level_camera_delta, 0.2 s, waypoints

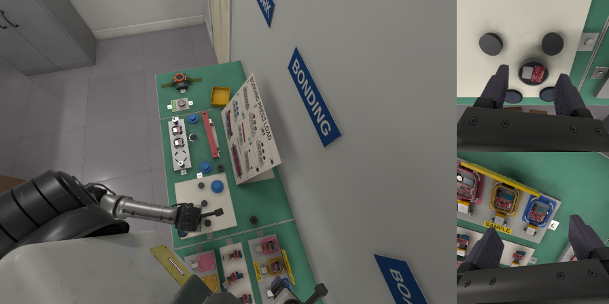R 200 728 -229, 16 98 9, 71 -5 -70, 94. L -131 794 11, 0 100 1, 3 1 -100, 64. Base. Head 41 69. Camera 845, 0 93 36, 100 0 0

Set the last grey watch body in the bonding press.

R499499501500500501500 L500507499500500500500 B500500500
